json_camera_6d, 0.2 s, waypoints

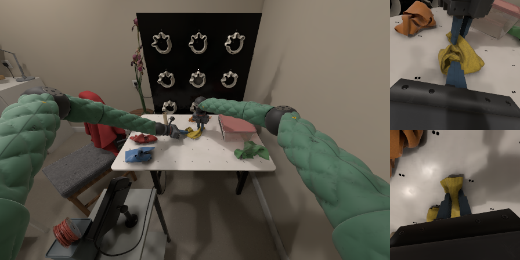R 40 -7 1045, 0 80 60, 89 27 -36, 17. L -61 19 1003, 82 11 56, 42 54 -73, 0. Base. Head 2 36. Camera 638, 0 -80 -60
{"right": {"position": [0.040, -0.007, 1.045], "rotation": [0.454, -0.532, 0.715, 0.891, 0.271, -0.364], "gripper": 0.017}, "left": {"position": [-0.061, 0.019, 1.003], "rotation": [0.382, -0.834, -0.398, 0.422, 0.541, -0.728], "gripper": 0.000}, "base": [0.000, 0.000, 0.000], "head": [0.035, 0.630]}

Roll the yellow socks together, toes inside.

{"right": {"position": [0.040, -0.006, 1.046], "rotation": [0.454, -0.532, 0.715, 0.891, 0.271, -0.365], "gripper": 0.008}, "left": {"position": [-0.061, 0.019, 1.003], "rotation": [0.383, -0.834, -0.398, 0.422, 0.541, -0.727], "gripper": 0.001}, "base": [0.000, 0.000, 0.000], "head": [0.034, 0.628]}
